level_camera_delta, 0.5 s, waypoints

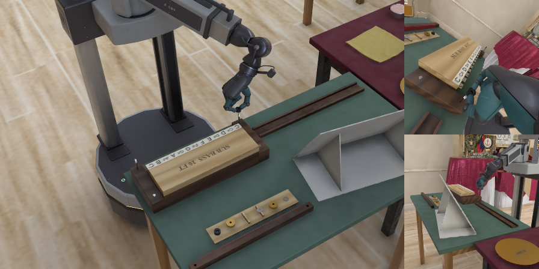R 41 1226 1319, 4 99 -13, -87 -2 -49, 0, tips 18 33 104, 18 62 105, 7 33 70, -8 29 64, -17 31 57. Base. Camera 1334, -5 71 70, 100 7 0

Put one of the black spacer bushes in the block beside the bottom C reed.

R500506500500500500501t500505496i501493497m500500500r500499499l501499501 B500499500
